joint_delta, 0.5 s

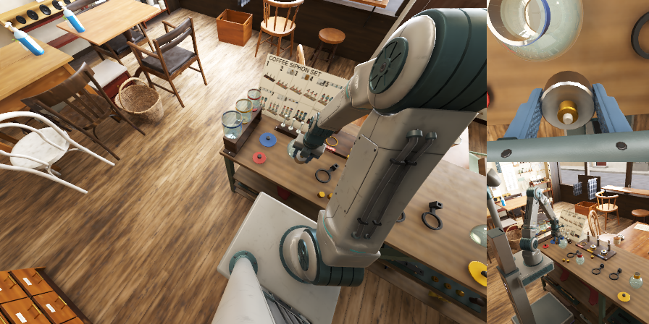R joints -29 26 -8 130 8 24 14, 409 141 880, 1 0 -100, 0 -100 0, 50. Torso joints 530. Base. Camera -23 183 1521, 39 23 -89, 52 -86 0

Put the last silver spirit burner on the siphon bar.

R652558504383494559364490 B500500500
